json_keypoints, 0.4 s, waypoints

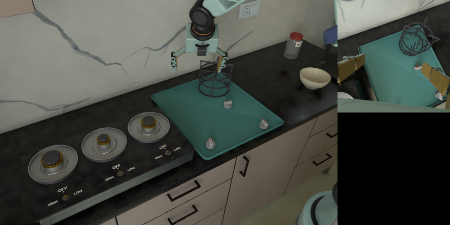R 776 71 1061, 33 -19 -93, -51 -86 0, 176. Camera -103 714 1737, 66 -37 -65, -50 -87 -1
{"arm": {"points": [736.8, 94.3, 1172.0, 825.4, 155.7, 1060.8, 726.6, -13.1, 1061.0]}}

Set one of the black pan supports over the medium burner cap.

{"arm": {"points": [770.2, -9.2, 1158.1, 886.7, 12.9, 1058.7, 749.2, -126.1, 1058.9]}}
